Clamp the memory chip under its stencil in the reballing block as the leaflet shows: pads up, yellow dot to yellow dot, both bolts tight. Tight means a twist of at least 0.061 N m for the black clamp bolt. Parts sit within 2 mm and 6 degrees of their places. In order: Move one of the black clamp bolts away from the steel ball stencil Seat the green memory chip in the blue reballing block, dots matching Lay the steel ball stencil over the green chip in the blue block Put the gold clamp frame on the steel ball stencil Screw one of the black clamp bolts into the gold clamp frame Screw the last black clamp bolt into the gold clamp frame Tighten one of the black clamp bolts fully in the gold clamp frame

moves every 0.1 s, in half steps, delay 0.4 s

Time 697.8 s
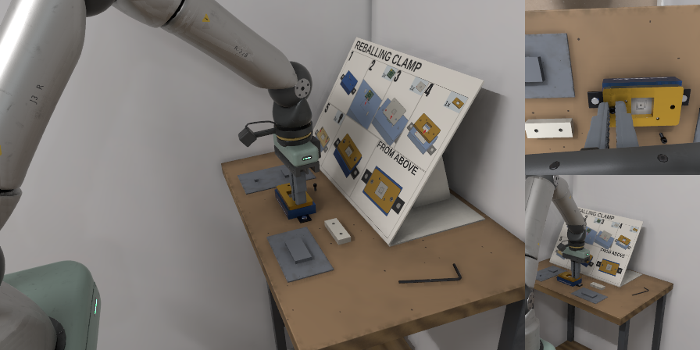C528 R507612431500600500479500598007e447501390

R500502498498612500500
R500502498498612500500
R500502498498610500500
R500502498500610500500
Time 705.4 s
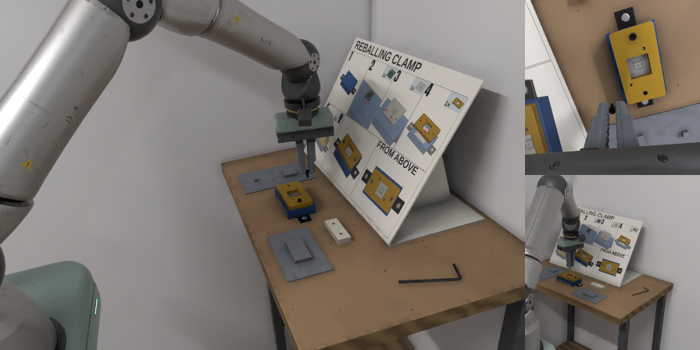C528 R513608451500600500404500473007e458509390

R485500496500392502500
R485500496500392500500
R483500496500392500500
R485500496500394500500
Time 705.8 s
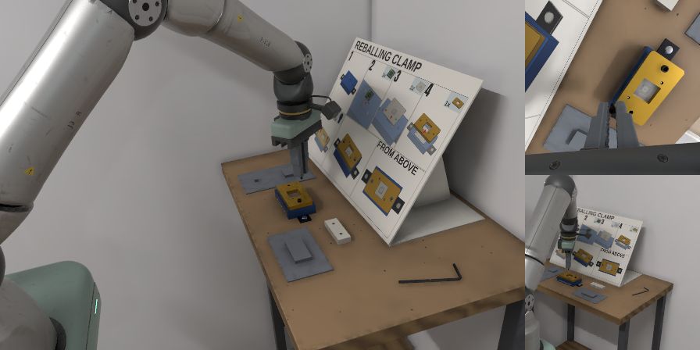C528 R510608450501600500447500415007e460508385

R486500495500402500500
R487500497500414500500
R491506498500440500500
R496510499500466500500
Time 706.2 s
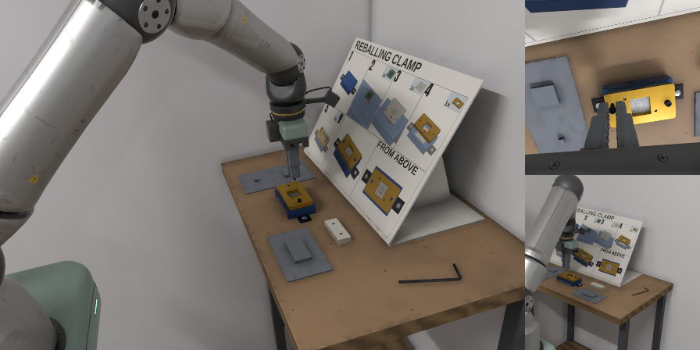C528 R506608449500600500537500407007e465509378

R498506500500484502500
R498502500
R500500500500500500500
hold
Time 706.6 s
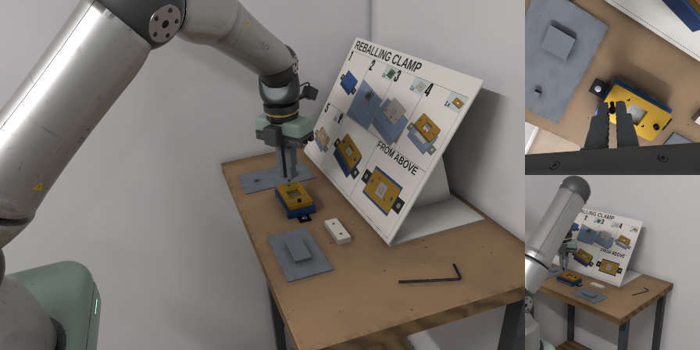C528 R503608448500600500579500438007e467510375

R500500500
R500506498
R500512498
R500516500
R500516500
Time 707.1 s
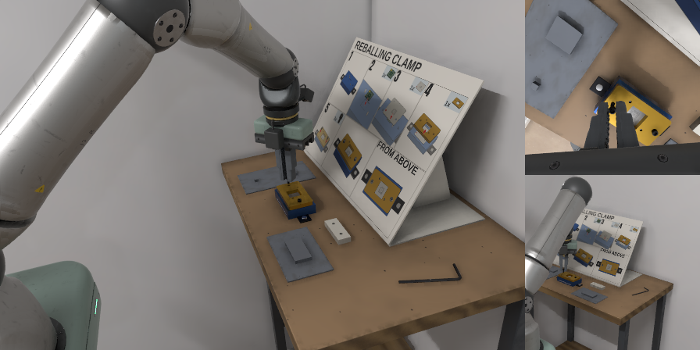C528 R503609448500600500583500444007e468511375

hold
hold
hold
hold
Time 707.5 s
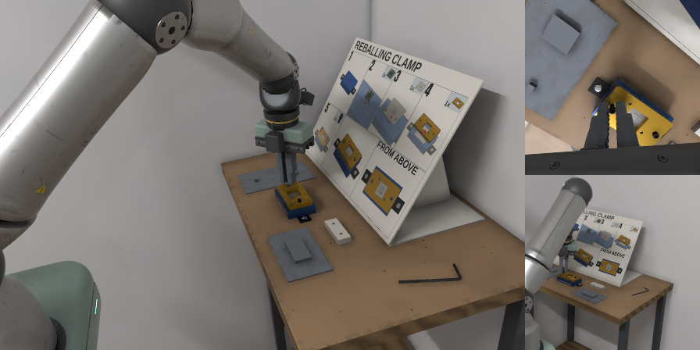C528 R503612448500600500583500444007e469512375

R500502500500548498500
R500502498500596498500
R500502498500612500500
R500502498498612500500
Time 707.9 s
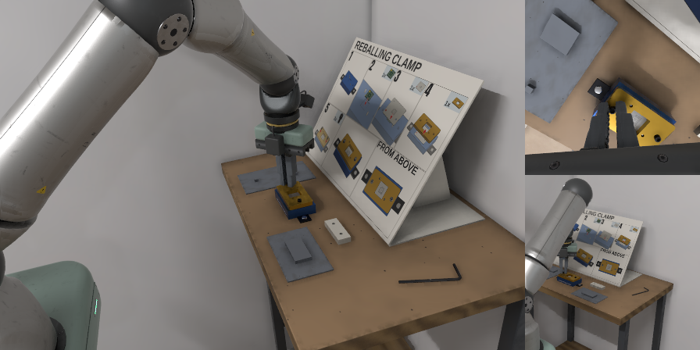C528 R503612448500600500583500444007e469512375

R500502498498612500500
R500502498500614500500
R500502498500614500500e470488530
R500502498498614500500
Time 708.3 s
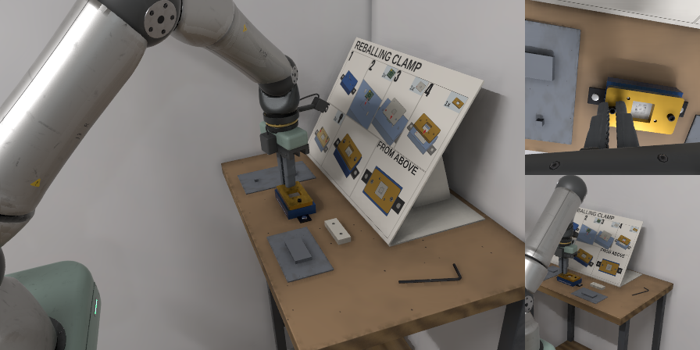C528 R503612448500600501539500408007e465509379

R500502498498612500500
R500502498498612500500
R500502498498614500500
R500502498500614500500
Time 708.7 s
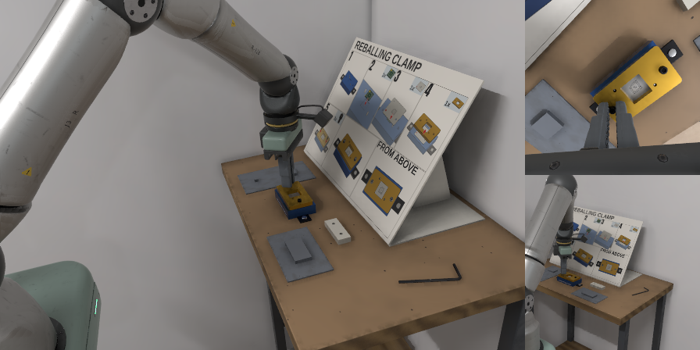C528 R503612448500600501454501411007e459506384

R500502498500614500500
R500502498498612500500
R500502498498612500500
R500502498500614500500
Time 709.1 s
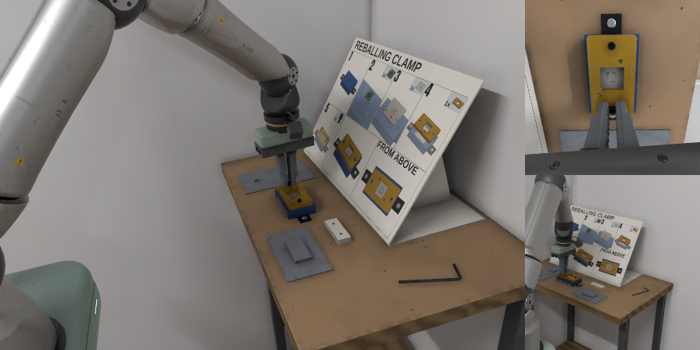C528 R503612448500600500403500478007e453505390

R500502498500612500500
R500502498500612500500
R500502498500614500500
R500502498500614500500
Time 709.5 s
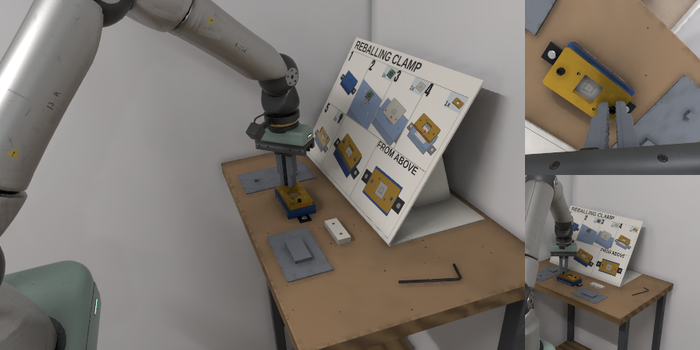C528 R503612448500600500420500560007e448505395

R500502498500612500500e473508531
R500500498500612500500
R500500498500614500500
R500500498500614500500
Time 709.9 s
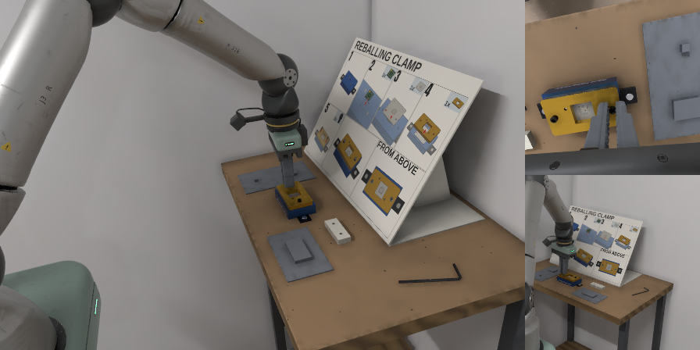C528 R503612448500600501506499600007e442505402

R500500498498612500500
R500500498498612500500
R500500498500614500500
R500500498500612500500
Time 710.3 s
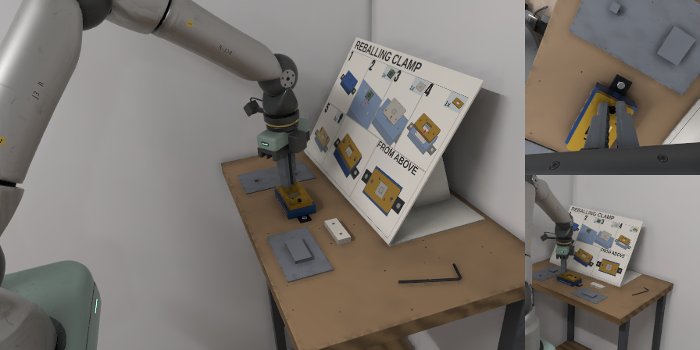C528 R503612448501600501581499559007e436507408

R500500498500612500500
R500500498498606500500
R500500498498566500500
hold
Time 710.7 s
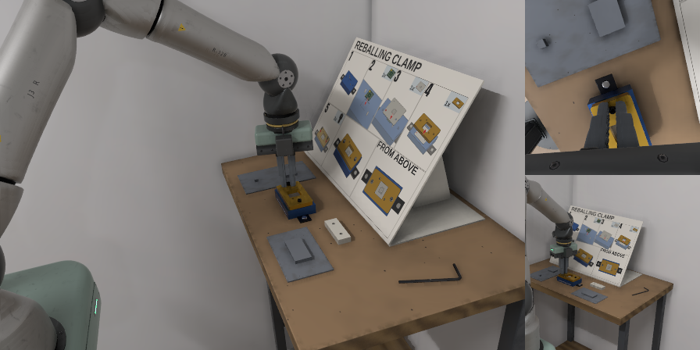C528 R503612448500600501597500477007e431510414

hold
hold
R500500498500500500514
R500500498500500500506
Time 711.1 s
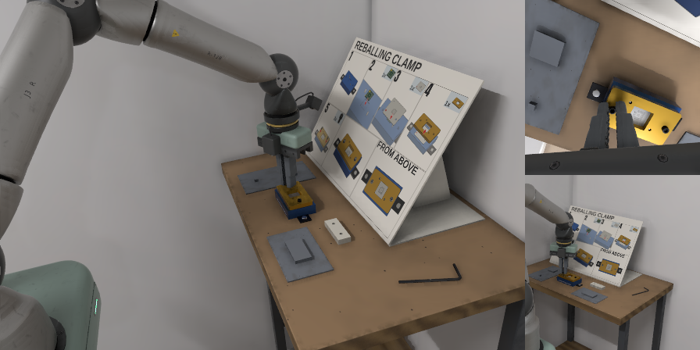C528 R503612448500600500566500425007e428513417

hold
hold
R500500502500472500500
R500500502500426500500e512492489
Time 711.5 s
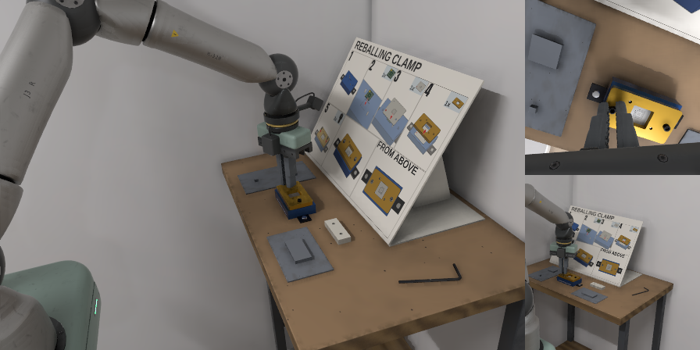C528 R503612448500600500565500424017e428513417

R502500500500396500500
R500500500500388500500
R500500498500388500500
R500500500500388500500
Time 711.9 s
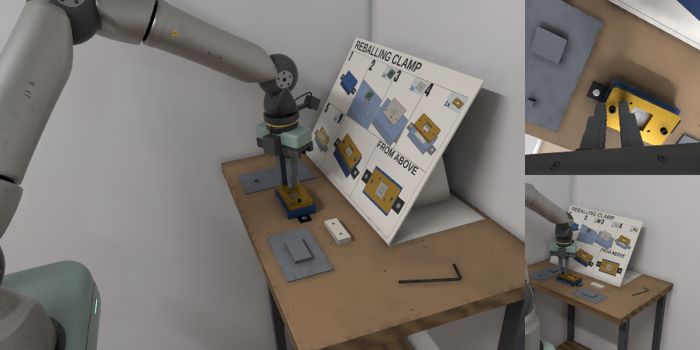C528 R503612448500600500577500436013e428512417

R500500500500386500500
R500498500500386500500
R500498500500388500500
R500500500500388500500
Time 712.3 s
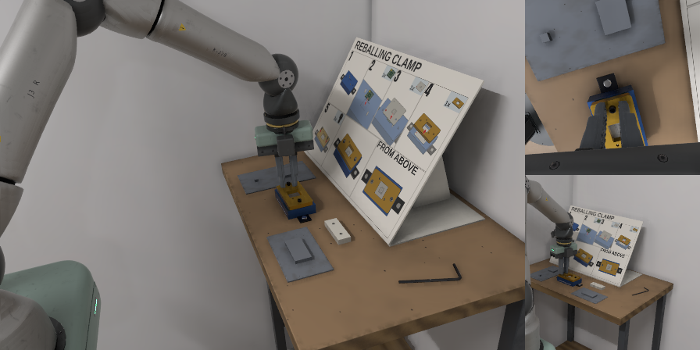C528 R503612448500600500596500527013e434508410

R500500500500388500500
R500500500500388500500
R500500500498386500500
R500500500498386500500
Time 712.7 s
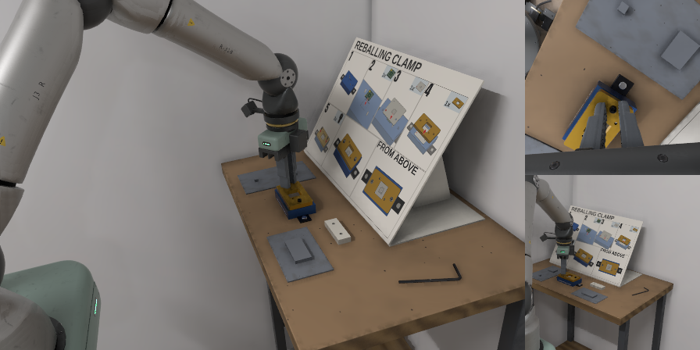C528 R503612448500600500541500591013e440506404

R500500500500388500500
R500500500500388500500
R500500500500386500500e520500481
R500500500500386500500
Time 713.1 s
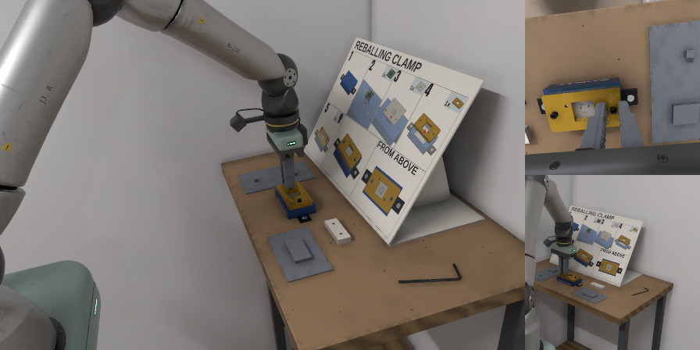C528 R503612448500600500466500594013e444505400

R500500500500386500500
R500500500498388500500
R500500500498388500500
R500500500500388500500
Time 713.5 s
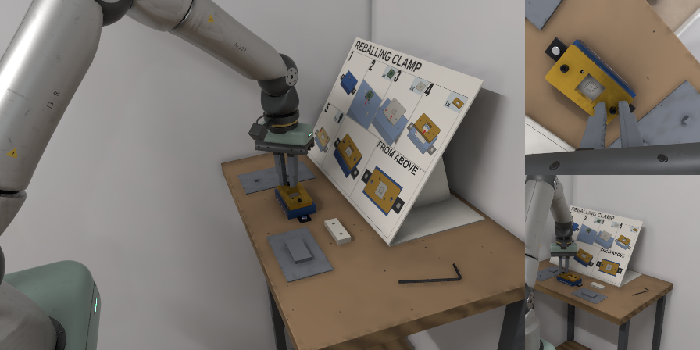C528 R503612448501600500403501524013e450504393

R500500500500388500500
R500500500500386500500
R500500500500386500500
R500502498500388500500
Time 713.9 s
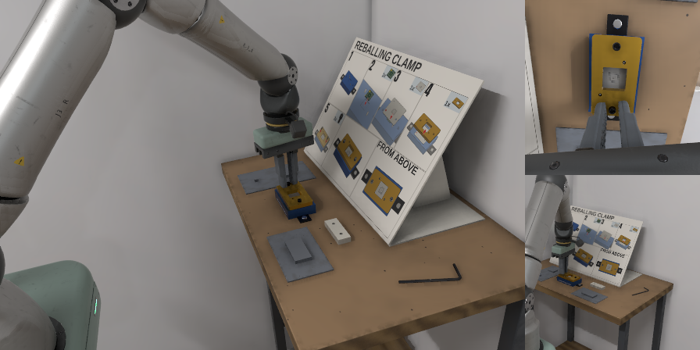C528 R503612448501600500419500441013e456505388

R500502500500388500500
R500500500500388500500
R500500500498386500500
R500500500498386500500
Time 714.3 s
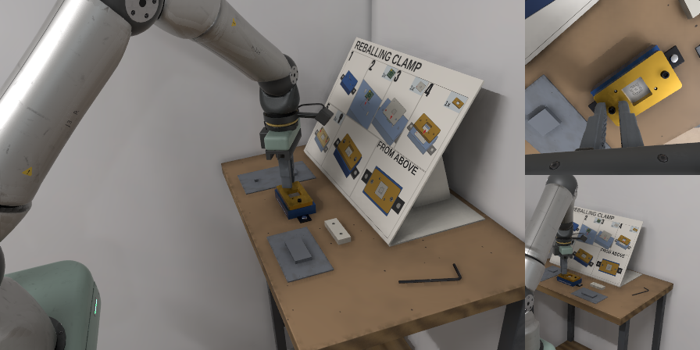C528 R503612448501600500482500402013e460507383

R500500500500414500487
R500500500500460500500
hold
hold
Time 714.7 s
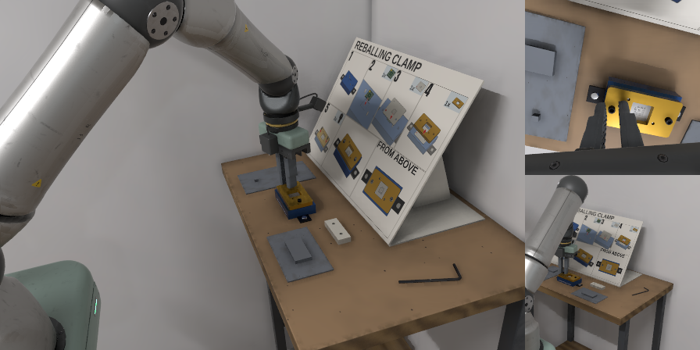C528 R503612448501600499572499431013e468511377

R500500500500526502500
R500500500500572500500
R500500500500604500500
R500500500500614500500e468482528
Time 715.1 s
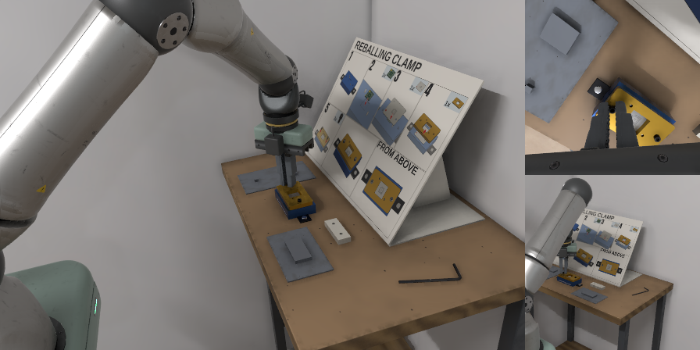C528 R503612448501600500583499445007e469512375

R500500500500614500500
R501500498500612498500
R501500498500612498500
R501500498498614500500
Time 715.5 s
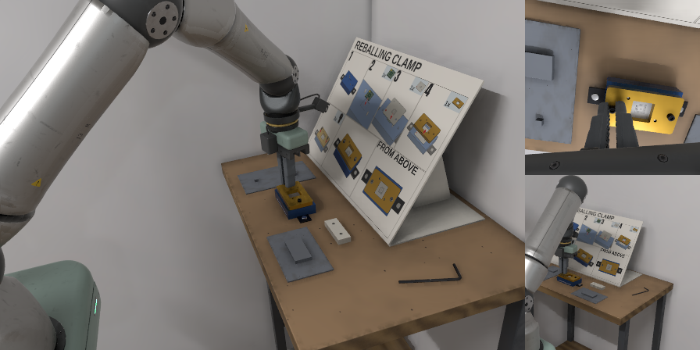C528 R503612448500600500539500408007e466510378

R500500498498614500500
R500500498498612500500
R500500498498612500500
R500500498498612500500
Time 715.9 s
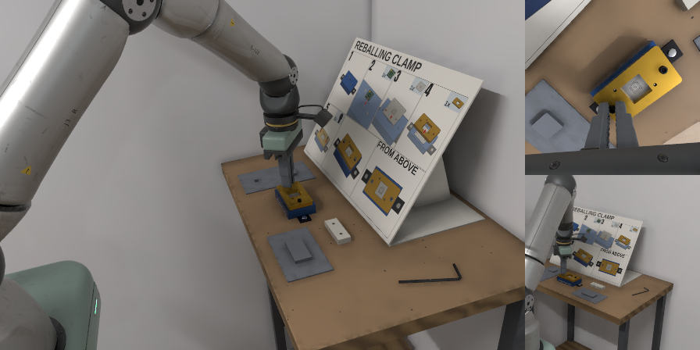C528 R503612448500600500454500411007e459506384

R500500498500614500500
R500500498500614500500
R500500498498612500500
R500500498498612500500
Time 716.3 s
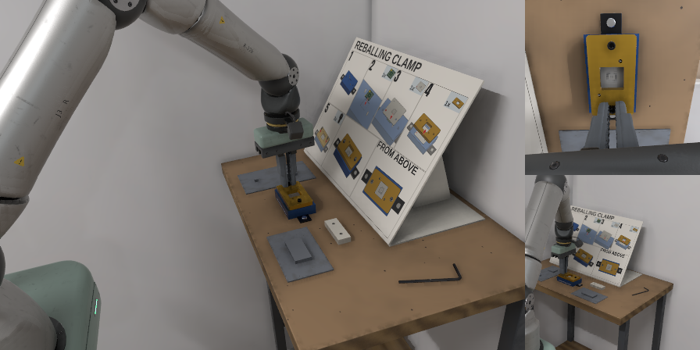C528 R503612448500600500402500478007e454505389

R500500498498612500500
R500500498500614500500
R500500498500614500500
R500500498500612500500e472506529
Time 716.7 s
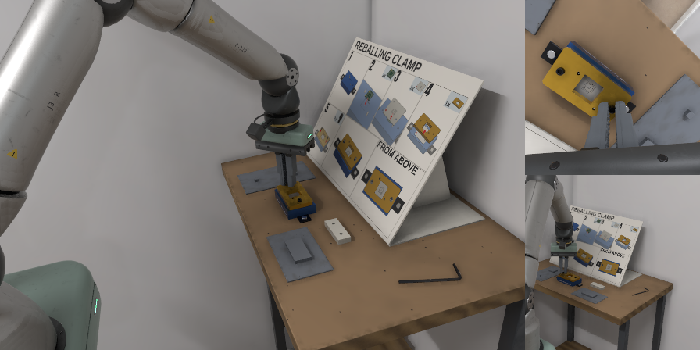C528 R503612448500600500420500560007e449505394

R500500498498612500500
R500500498498612500500
R500500498500614500500
R500500498500614500500
